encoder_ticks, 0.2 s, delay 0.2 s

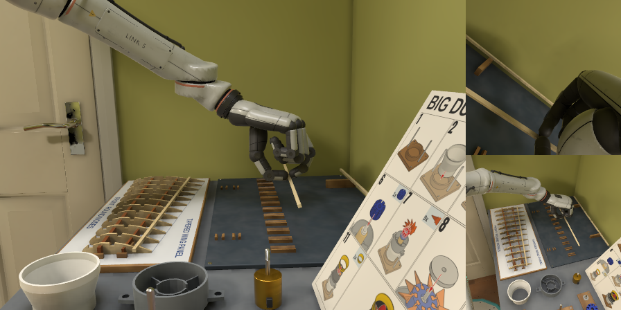R joints -25 31 89 -76 44 72, 782 194 60, 20 -17 -96, 94 -23 24, 0, tips 25 55 155, 26 76 156, 10 62 95, -14 60 84, -31 57 77. Torso joints 442. Base. Camera 535 -631 288, 15 97 -19, 99 -16 -3
1767,2403,3062,1181,2546,2862,0,25,55,155,26,76,156,10,62,95,-14,60,84,-31,57,77,442,0,0,2048

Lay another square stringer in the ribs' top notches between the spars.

1721,2284,3212,1247,2571,2864,0,25,57,154,27,74,155,9,61,95,-14,60,84,-30,57,77,442,0,0,2048
